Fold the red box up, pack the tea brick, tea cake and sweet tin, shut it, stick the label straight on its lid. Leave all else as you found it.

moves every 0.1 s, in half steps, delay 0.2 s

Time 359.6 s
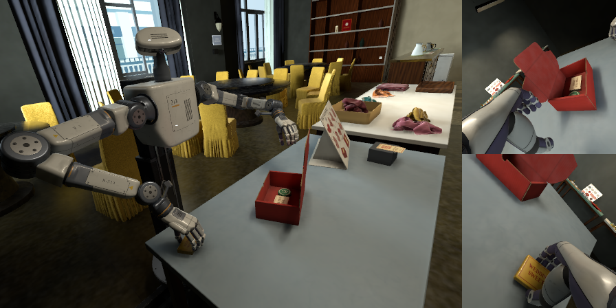C523 R455642406500600500598500482052t515513625i521581625m504580625r487578622l473578609e365547389 L560603518510594466476535590062t515492625i521415625m504415625r487414622l472412609e508571626

R502500500i500490499m500492499
hold
Rm501494499
hold
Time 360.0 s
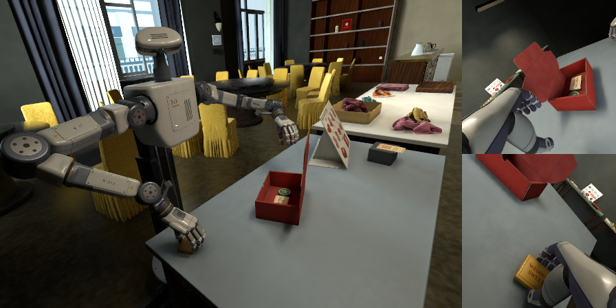C523 R455642406500600500598500482050t516514624i521580625m504579625r487578621l473576609e365548389 L560603518510594466476535590062t515492625i521415625m504415625r487414622l472412609e508571626

hold
R500464500
R500426500
R502408500t499515498i500493499r501498500
R506410503
R521416510502502500500
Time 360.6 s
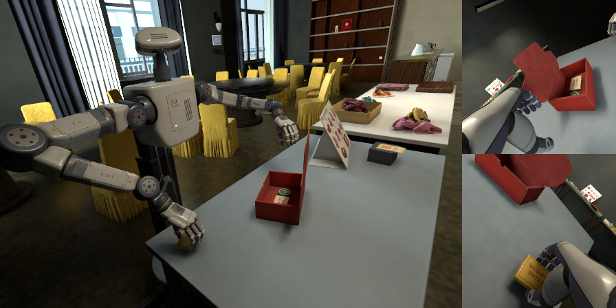C523 R455634405500600500598500482050t516513624i521579625m504578625r487577621l473575609e366539388 L560603518510594467476535590062t515492625i521415625m504415625r487414622l472412609e508571626

R537424519
R546450525500502500500e499546492
R550472525500504500500e486632489
R548484525500504500500e492688499
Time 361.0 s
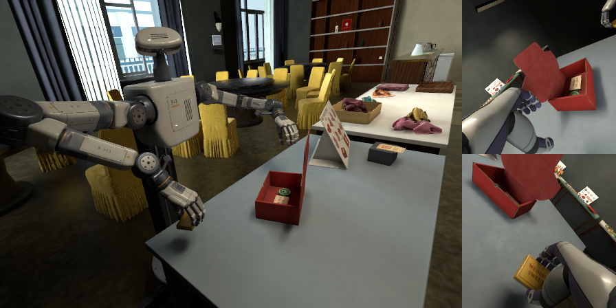C523 R459616408500600501598500481050t515513624i521579625m504578625r488578622l473575609e368525389 L560603518510594466476535590062t515492625i521415625m504415625r487414622l472412609e508571626

R554490528500504500500e525706511
R572494539e572700517
R585498546500502500500e610668522
R593500549500504500500e632632526
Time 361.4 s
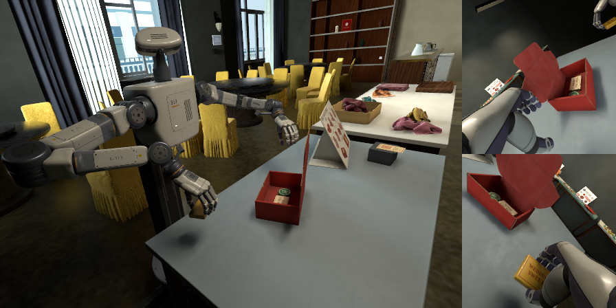C523 R470612413500600500598500478050t515513624i521579625m504578625r488578622l473575609e368559389 L559603518510594467476535590062t515492625i521415625m504415625r487414622l472412609e508571626

R594500552500506500500e635596526
R592500551498506500500
R593498549498504500500
R592498551500504500500
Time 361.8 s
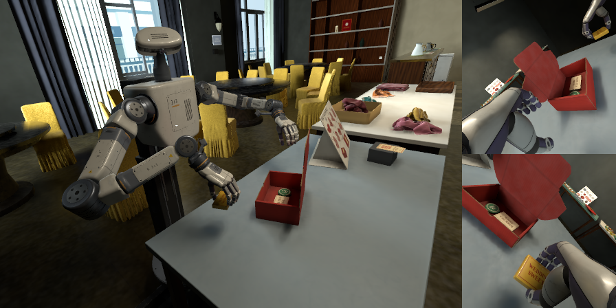C523 R489612423500600501597500475050t515513624i521579625m504578625r488578622l473575609e394589394 L560603518510594467476535591062t515492625i521415625m504415625r487414622l472412609e508571626

R594500552500506500500
R593500549500506500500
R595500550500506498500
R593500549498506498500
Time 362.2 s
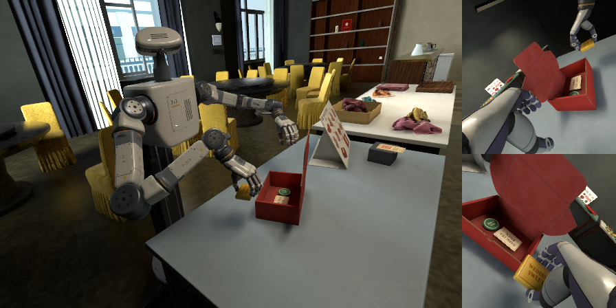C523 R509612434499600501596501472050t515513624i521579625m504578625r488578622l473575609e420597402 L560603518510594467476535591062t515492625i521415625m504415625r487414622l472412609e508571626

R593502549
R589506549500504500500
R580520543500504498500
R556546530500504498500
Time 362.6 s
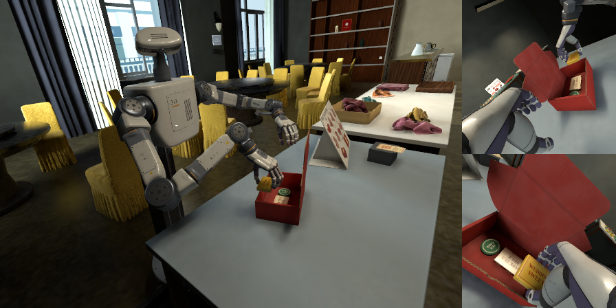C523 R529612445499600500595501468050t515513624i521579625m504578625r488578622l473575609e441598413 L560603518510594467476535590062t515492625i521415625m504415625r487414622l472412609e508571626

R530568516
R509578504e482522511
R500576498e477520504
R498562498
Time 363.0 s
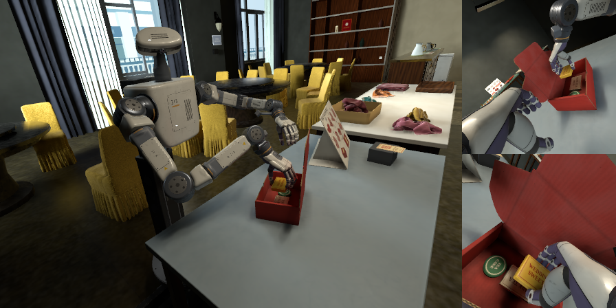C523 R542620452499600500594501466050t515513624i521579625m504578625r488578622l473575609e450599422 L560603518510594466476535590062t515492625i521415625m504415625r487414622l472412609e508571626

R498548500
R498534500
R498524498
R500512498
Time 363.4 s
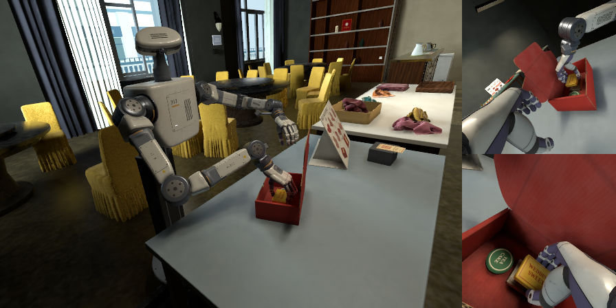C523 R542634452500600500594500466050t515513624i521579625m504578625r488578622l473575609e446603423 L560603518510594466476535590062t515492625i521415625m504415625r487414622l472412609e508571626

hold
hold
hold
Rt500509499i500496500m500497500r500499500
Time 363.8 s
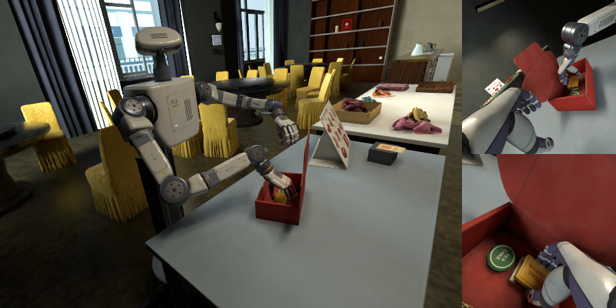C523 R542637452500600500594500466050t515513624i521579625m504578625r488578622l473575609e445604424 L560603518510594466476535590062t515492625i521415625m504415625r487414622l472412609e508571626

Rt500502500i500499500m500499500r500499500
Rt500498500i500502500m500502500r500502500l500502500
Rt500496500i500504500m500504500r500504500l500504500
Rt500493500i500508500m500508500r500509500l500511500
Rt500482500i500519500m500519500r500518500l500520497
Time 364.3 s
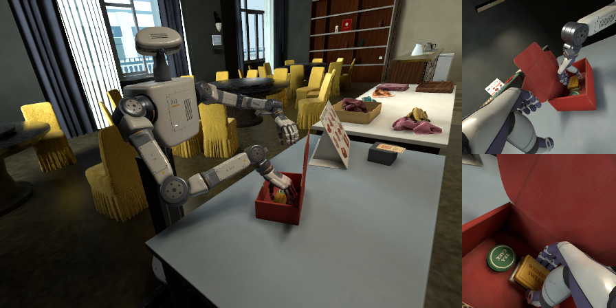C523 R542637452500600500594500466054t515511624i521581625m504580625r488579622l473576609e445604424 L560603518510594466476535590062t515492625i521415625m504415625r487414622l472412609e508571626

Ri500516500m500517500r500516500l500518496
Rr500513500
Rl499505498
hold
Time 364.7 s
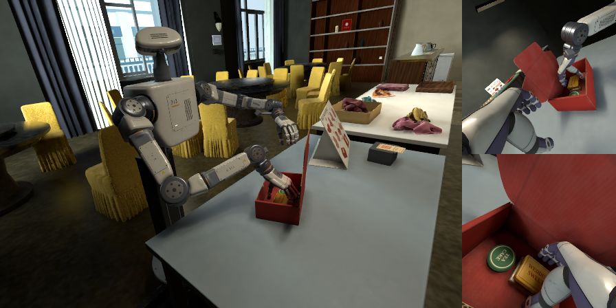C523 R542637452500600500594500466089t515494624i521599625m504598626r488597622l473597606e445604424 L560603518510594466476535590062t515492625i521415625m504415625r487414622l472412609e508571626

hold
Rt500501500
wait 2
R500490500
R500462500
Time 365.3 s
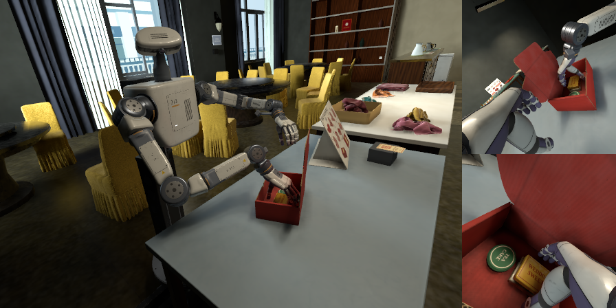C523 R542637452500600500594500466091t515494624i521600625m504600625r488601622l472599605e445604424 L560603518510594466476535590062t515492625i521415625m504415625r487414622l472412609e508571626

R500436500
R500428502
R500430502
R500428500
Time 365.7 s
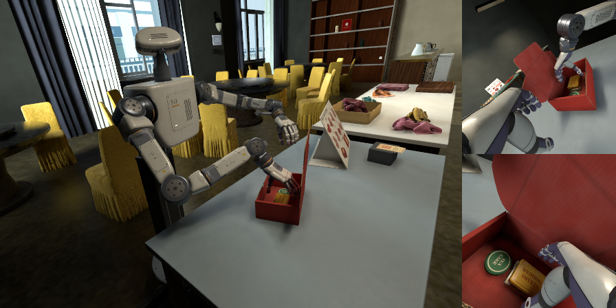C523 R542628452500600500594500466091t515494624i521600625m504600625r488601622l472600605e447602423 L560603518510594466476535590062t515492625i521415625m504415625r487414622l472412609e508571626

R500432500497500495500e519476487
R500442502493500482500e501486484
R497450504489500472500
R495454505488500467500
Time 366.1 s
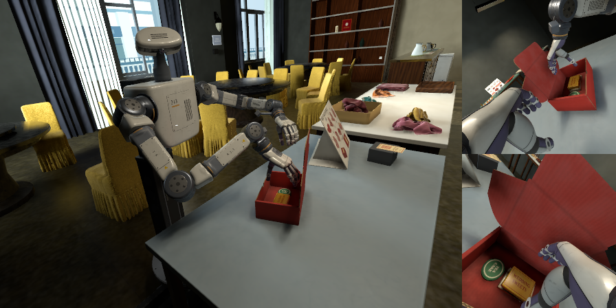C523 R542615452502600500594498466091t515494624i521600625m504600625r488601622l472600605e451597421 L560603518510594466476535590062t515492625i521415625m504415625r487414622l472412609e508571626

R495456507488500465500
R497456506488500465500
R499456506488500465500
R497456506488500465500
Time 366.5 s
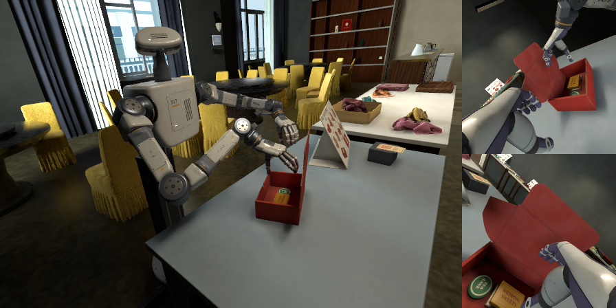C523 R542603452528596490590471467091t515494624i521600625m504600625r488601622l472600605e447598418 L560603518510594466476535590062t515492625i521415625m504415625r487414622l472412609e508571626

R497456506488500467500
R497456506488500467500
R499458506486500465500e485504491
R499458504488500465500
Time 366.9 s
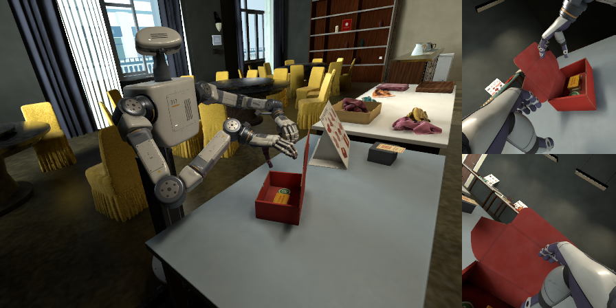C523 R543593453550584482579446471091t515494624i521600625m504600625r488601622l472600605e443600417 L560603518510594466476535590062t515492625i521415625m504415625r487414622l472412609e508571626

R499456504488500465500
R502458502488500465500
R510460502488500465500
R525462494488500467500
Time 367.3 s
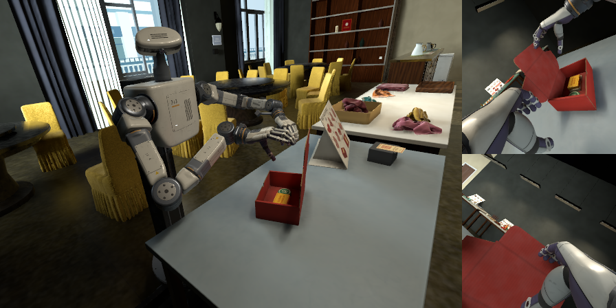C523 R543583454570567474563426477091t515494624i521600625m504600625r488601622l472600605e440601416 L560603518510594466476535590062t515492625i521415625m504415625r487414622l472412609e508571626

R545470488489500474500e512492500
R563484477495500485500e526484501
R563498477e528484503
R537502486500500498500
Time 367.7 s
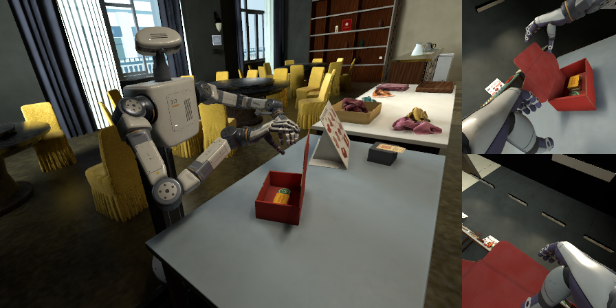C523 R550575452582548470545412484091t515494624i521600625m504600625r488601622l472600605e441602417 L560603518510594466476535590062t515492625i521415625m504415625r487414622l472412609e508571626

R511500496
hold
hold
R500522500
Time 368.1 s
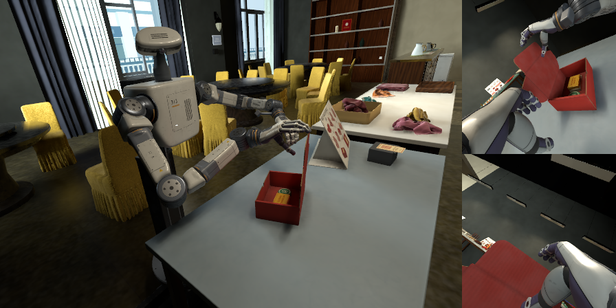C523 R557575450583547470544412484091t515494624i521600625m504600625r488601622l472600605e444600418 L560603518510594466476535590062t515492625i521415625m504415625r487414622l472412609e508571626

R498542500
R487538504
R476522508
R467520512500502502500i499497501r500499500
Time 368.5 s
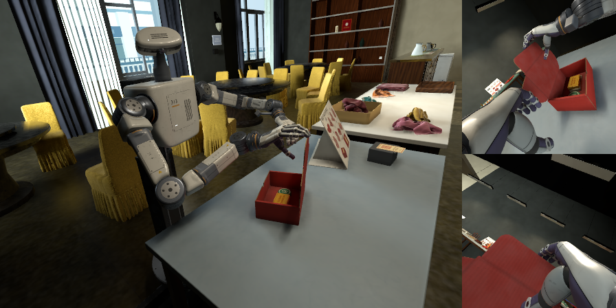C523 R557579450583547470544412484091t515494624i521600625m504600625r488601622l472600605e443601418 L560603518510594466476535590062t515492625i521415625m504415625r487414622l472412609e508571626

R465522512m500495501e476512498
R467526512i499494502m500493501r500496500e476510496
R472530509i500492502
R474536510i500490503m500490501r500494501
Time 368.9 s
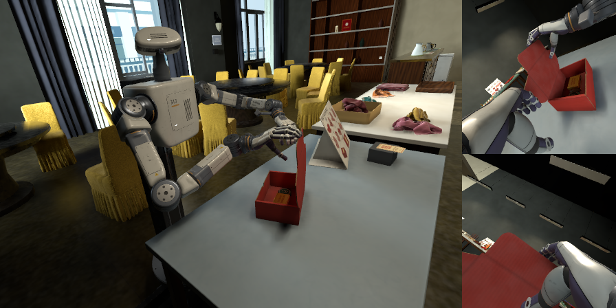C523 R549581452583545469543411484096t515494624i521606624m504606625r488604621l472600605e438604419 L559603518510594466476535590062t515492625i521415625m504415625r487414622l472412609e508571626

R474544508i500488503m500489501r500493501
R478544508i500487503m500498500r500495501
R481552507i499485504
R487560504504500511500i500484504m500501500r500494502
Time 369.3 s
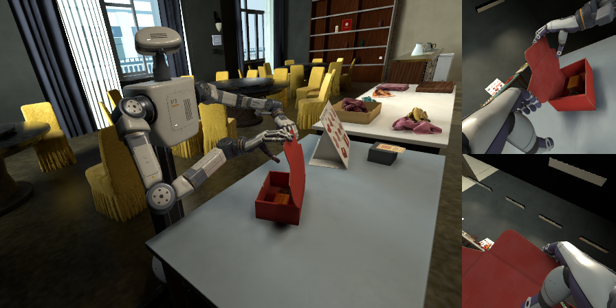C523 R543585455584545469542410484094t515494624i521607623m504598625r487603621l472600604e433607419 L559603518510594466476535590062t515492625i521415625m504415625r487414622l472412609e508571626

R494562501505500515500i500482504r500494502
R494550501507500518500i500486503r500499500e490504498
R489540504507500518500i500493501m500501500r500503499l500499500
R482526507505500517500i500495501
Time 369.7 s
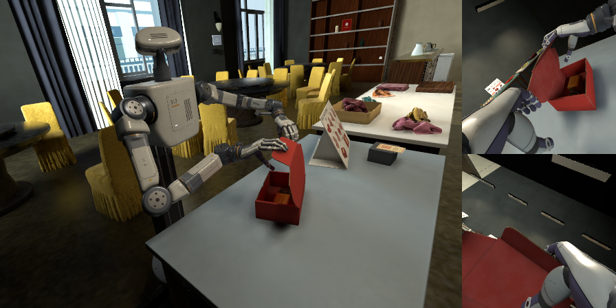C523 R539594456581550469546413483088t515494624i521595626m504599625r487597622l472601604e428610420 L560603518510594466476535590062t515492625i521415625m504415625r487414622l472412609e508571626

R483516505505500515500
R498518500506500513500i500493502r500501500l500502499
R513526494504500513500
R522524492503500509500i500496501
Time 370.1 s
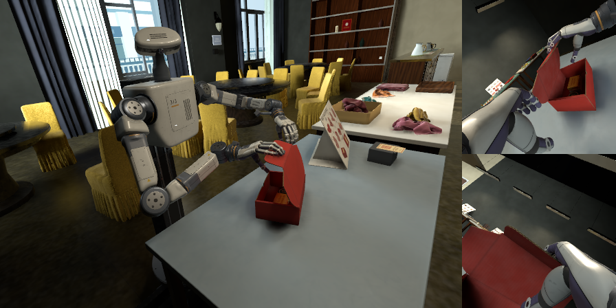C523 R535597458577558471554418479090t515494624i521597626m504600625r487600621l473597606e427610420 L559603518510594466476535590062t515492625i521415625m504415625r487414622l472412609e508571626

R526520490i500499500l499503498
R526516490i500501499l499503498
R526520489i500501499
Rl499504498
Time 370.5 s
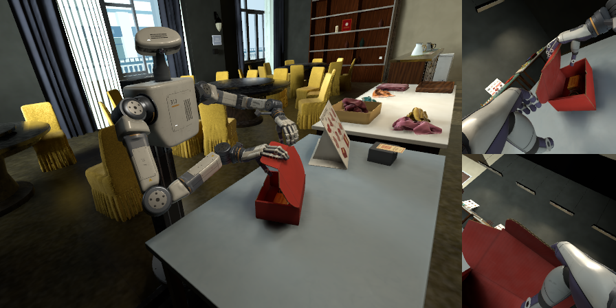C523 R539601456574561472557421478089t515494624i521596627m504600625r487601621l473598605e428610420 L559603518510594466476535590062t515492625i521415625m504415625r487414622l472412609e508571626

Ri501500500
Rl499504498
Ri500499500
Ri500499500
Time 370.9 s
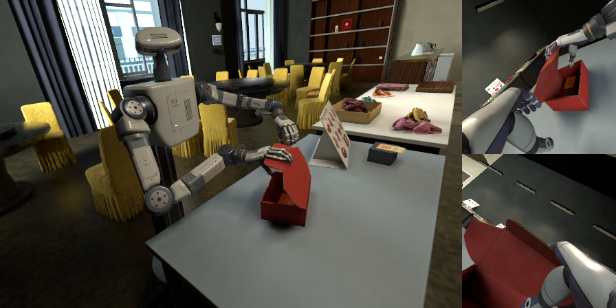C523 R542603455574561472557421478091t515494624i521599625m504600625r487601621l472601604e430610421 L559603518510594466476535590062t515492625i521415625m504415625r487414622l472412609e508571626

hold
R505502497i500500501
R513488494l500499500e514488492
R522472490l500498501
R526460489i500499500
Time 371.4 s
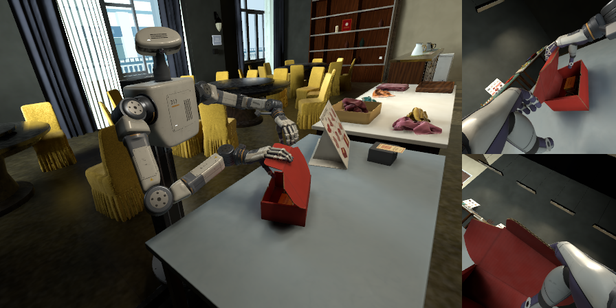C523 R542602455574562472558421478091t515494624i521600626m504600625r487601621l472603603e430610421 L559603518510594466476535590062t515492625i521415625m504415625r487414622l472412609e508571626

R524452490i500501499 L500506498500502500500
R522442492 L492530490500512500500
R518434493e536474490 L485556479500522500500
R517432495e537470488 L482570474500526500500
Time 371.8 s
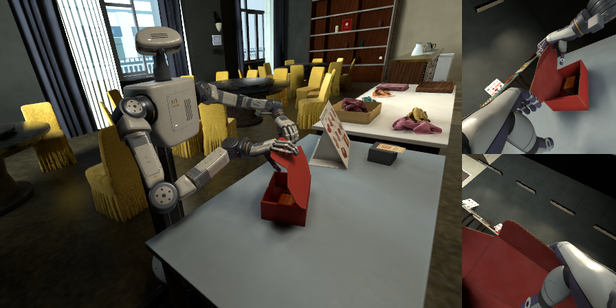C523 R547594453573562472558422478091t515494624i521599626m504600625r487601621l472599605e435606419 L559604518510594466477535591062t515492625i521415625m504415625r487414622l472412609e508571626

R517432495e536470492 L481572472500528500500
R517432495e536470494 L480570474500528500500
R515436495 L482564476500526500500
R509458496 L489540484500516500500
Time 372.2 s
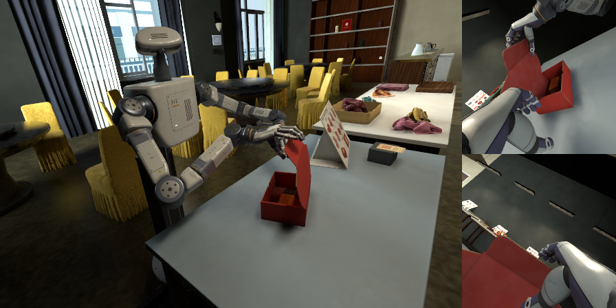C523 R551579452574562472558421478091t515494624i521600625m504600625r487601621l472599605e443600417 L555619512503594465495535593062t515492625i521415625m504415625r487414622l472412609e508581619

L497514493
hold
hold
hold
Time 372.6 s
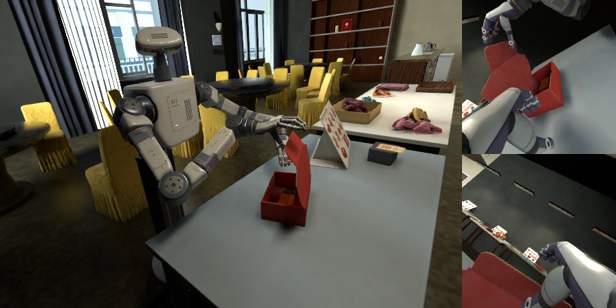C523 R553572451574562472558421478091t515494624i521600625m504600625r487601621l472599605e448597417 L553626510499594465504535594062t515492625i521415625m504415625r487414622l472412609e509588614

hold
L498498502
L497496504
R502500500 L497498504
hold
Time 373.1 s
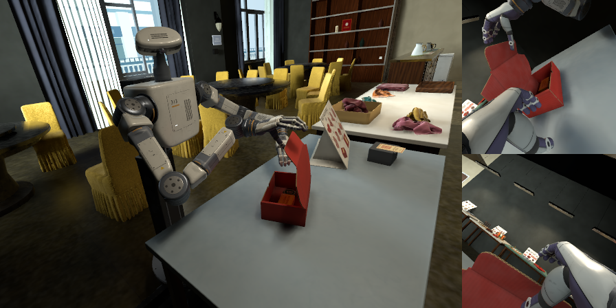C523 R553572451574562472558421478091t515494624i521600625m504600625r487601621l472599605e448597417 L553626510500594465504535594062t515492625i521415625m504415625r487414622l472412609e509587614

hold
hold
Rt505502501i500502499m500501500
R498500500t533523500i501510497m500508500r500503500
Rt555551488i503528486m500525496r499515496l497506497
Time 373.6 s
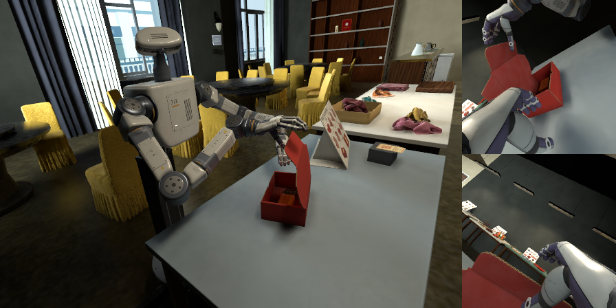C523 R553572451574562472558421478091t515494624i521600625m504600625r487601621l472599605e448597417 L553625510500594465504535594062t515492625i521415625m504415625r487414622l472412609e508587615

Rt551576468i505536477m500540487r497531487l493514491
Rt515583453i505531476m500538482r496532483l490519485
Rt488562462i503517484m500523485r497522486l491517485
Rt481534478m500510491r498512490l494511488
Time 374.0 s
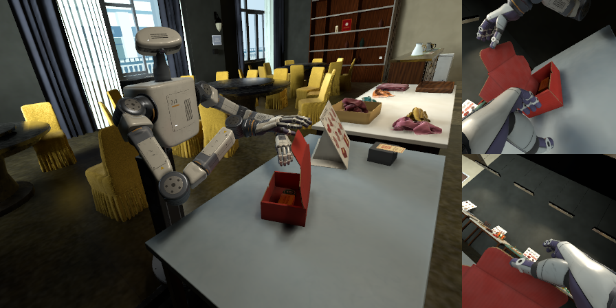C523 R553572451574562472558421478064t577554605i525632608m504634618r485624614l468608600e448597417 L553625510500594465504535594062t515492625i521415625m504415625r487414622l472412609e508587615

Rm500507493r499507494l497505494
Rt492505498r499505495l499502497
Rr499504496l500503497 Lt504498500i501496500m500499500
Lt529484499i501484498m500488501r500496500l500499500
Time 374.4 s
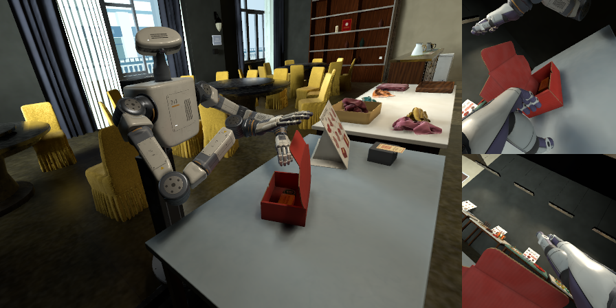C523 R553572451574562472558421478031t559602575i527643597m504652604r483642600l461620589e448597417 L553625510500594465504535594062t515492625i521415625m504415625r487414622l472412609e508587615

Rr500501499 Lt551458487i504461488m500464498r499485499l497493497
Rl499502497 Lt550436469i505452477m500445486r497462492l493480490
Lt520427455m500452481r496449479l490474484
Lt491443461m500473484r496460478l492477483
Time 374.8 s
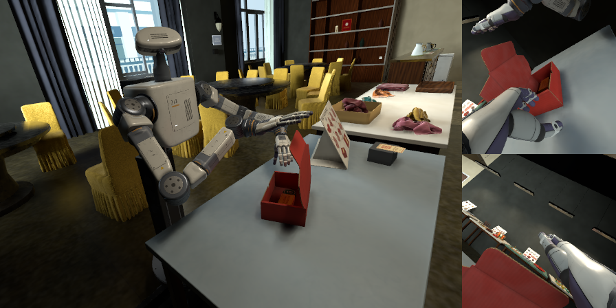C523 R553572451574562472558421478030t555604575i527643597m504653602r482645597l461622586e448597417 L553625510500594465504535594063t557467620i523387619m504390626r487404621l471408608e508587615

Lt481467478i501493493m500490491l494484485
Lt488487491i501494494m500493492r499494493l497491491
Lt493496498
R491512506500500502500 L494512487t497498500
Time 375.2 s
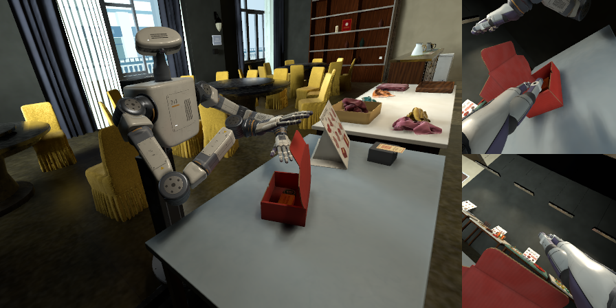C523 R553572451574562472558421478030t555604575i527643597m504653602r482645597l460621588e448597417 L553625510499594465504535594028t560399575i526360601m504352607r482357599l461380588e508587615

R474530518501500504500 L484532463i500499498
R461544525503500507500 L480546452500502500500i500499498
R459548527504500509500 L483546460
R463548526503500509500e478522508 L490542478i500499498
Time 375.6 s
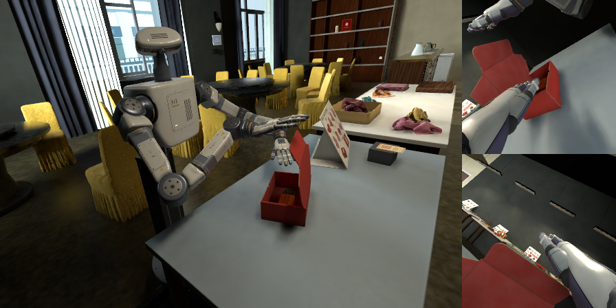C523 R549576454572563473559423478030t555604575i527643597m504653602r482645597l460621588e446599418 L550630505499594465504535594029t556396575i527357598m504347602r482356597l460377585e509590612

R469548525503502507500e481518507 L496538491
R483542515501502504500e482516507 L500526498
R502536502
R511530496 L500504502
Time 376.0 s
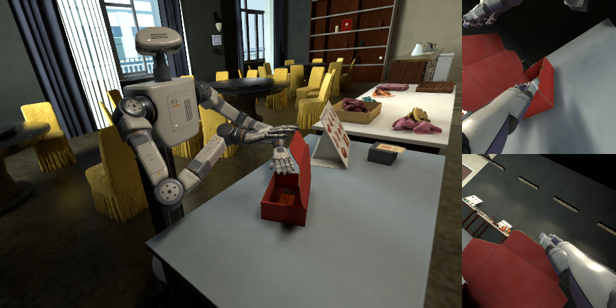C523 R542587459569568474563426475030t555604575i527643597m504653602r482645597l460621588e441604420 L549639501499594465505535594028t556396575i527359600m504347602r482356597l460377585e508595607

R509518497
R504512499
R502512500500498498500 Li500499497
R502512498 Li500499497
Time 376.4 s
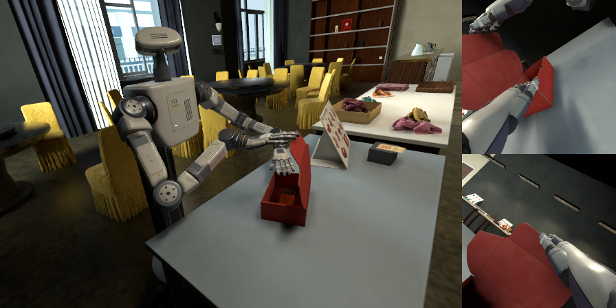C523 R543592458568568474563427476030t555604575i527643597m504653602r482645597l460621588e439606421 L549639501499593465505535593029t556396575i527358598m504347602r482356597l460377585e507596607

Li500498496
Ri500499502 Li501498496
R502504500 Li501499496
Rr500499502 Li501499496
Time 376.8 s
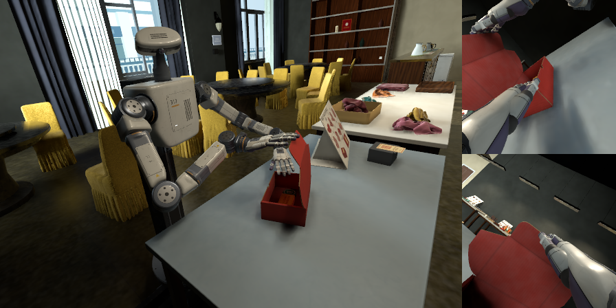C523 R543593458570567474563426476030t555604575i527645595m504653602r482646596l460621588e438606421 L549639501499594465505535593029t556396575i526357598m504347602r482356597l460377585e507596607

Ri500499501 Li501499497
Ri500498503 Li500500501
R500506500i500498502r500498502 L502504498i500500502r500501501
R493508503i500499501 L502508498
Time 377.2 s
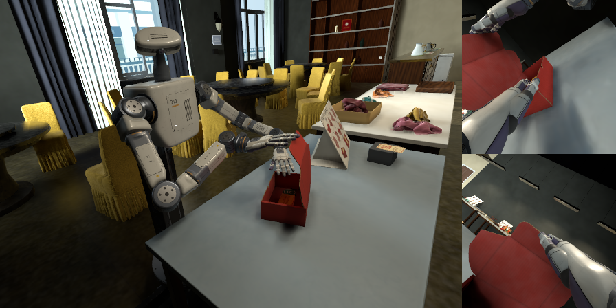C523 R543593458570567474562426476031t555604575i527645595m504653602r482646596l460621588e438606421 L549639501499594465505535593030t556396575i527356594m504347602r482355597l460377585e507596607

R493512503i500499501r500498502 L500510500
R500518500500500500500i500498502r500498502 Lr500501502
R509524497499500496500i500499501
R511528494497500493500r500499500
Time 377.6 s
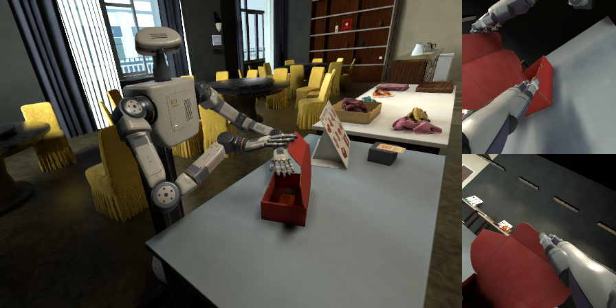C523 R542594459570566474562425476030t555604575i527644596m504653602r482645598l460621588e437607421 L549640501500593464505536593030t556396575i527356596m504347602r482354596l460377585e507596607

R511532494497500493500
R511536496499500496500r501499499e492504501
R511540496499500496500r501499499
R511542496r501499499 Li500501501r501503504
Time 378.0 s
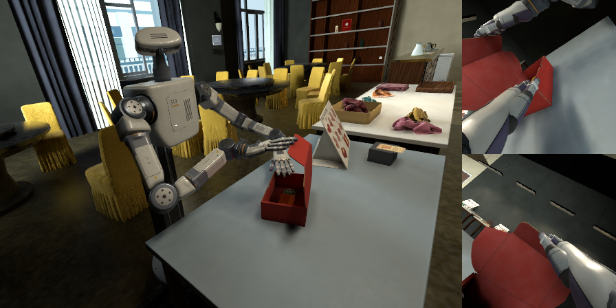C523 R543599458574561472557421478030t555604575i527644596m504653602r482645597l460621587e434609422 L549640501500593464505536593030t556396575i527356596m504347602r482353595l460377585e507596607

R509538496500500500500r501499499
R509522497r500501497 Lr501505505
Rr500501497
R504506499r500502495
